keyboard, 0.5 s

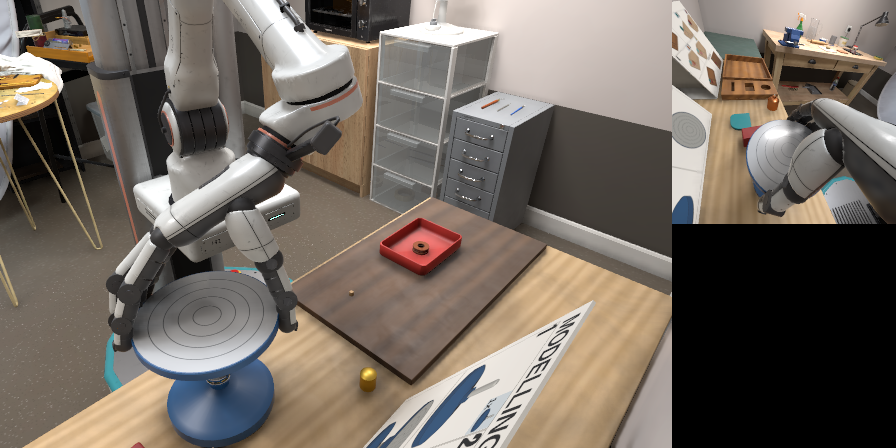R -130 375 372, 5 93 -37, -98 -3 -21, 136, tips 21 -13 174, 30 160 170, 5 157 174, -18 152 171, -40 150 143. Camera 1273, 1 54 84, 100 -1 0

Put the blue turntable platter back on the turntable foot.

> f12 x1
